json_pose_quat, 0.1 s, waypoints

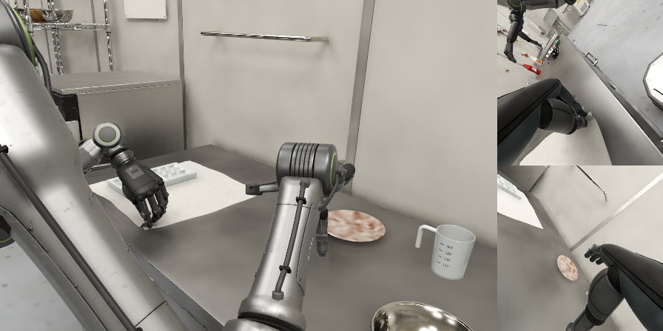R 598 -345 181, 42 0 -91, 77 53 36, 114, tips 18 -34 136, 25 145 134, 5 144 136, -15 145 131, -34 139 110. L 473 135 21, 25 -4 -97, -1 100 -4, 0, tips 18 -51 149, 25 -66 151, 5 -56 149, -15 -58 145, -33 -59 130. Camera 16 -733 530, 65 68 -34, 73 -68 2
{"right": {"position": [0.598, -0.345, 0.181], "rotation": [0.189, 0.471, 0.855, 0.105], "gripper": 0.114, "thumb": [0.018, -0.034, 0.136], "index": [0.025, 0.145, 0.134], "middle": [0.005, 0.144, 0.136], "ring": [-0.015, 0.145, 0.131], "little": [-0.034, 0.139, 0.110]}, "left": {"position": [0.473, 0.135, 0.021], "rotation": [0.124, -0.005, 0.992, -0.019], "gripper": 0.000, "thumb": [0.018, -0.051, 0.149], "index": [0.025, -0.066, 0.151], "middle": [0.005, -0.056, 0.149], "ring": [-0.015, -0.058, 0.145], "little": [-0.033, -0.059, 0.130]}}

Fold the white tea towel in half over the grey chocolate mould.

{"right": {"position": [0.598, -0.344, 0.181], "thumb": [0.018, -0.034, 0.135], "ring": [-0.015, 0.146, 0.131], "little": [-0.034, 0.140, 0.109]}, "left": {"position": [0.472, 0.153, 0.046], "rotation": [0.116, -0.005, 0.993, -0.017], "thumb": [0.019, -0.066, 0.143], "index": [0.024, -0.053, 0.147], "middle": [0.005, -0.053, 0.147], "little": [-0.033, -0.060, 0.130]}}
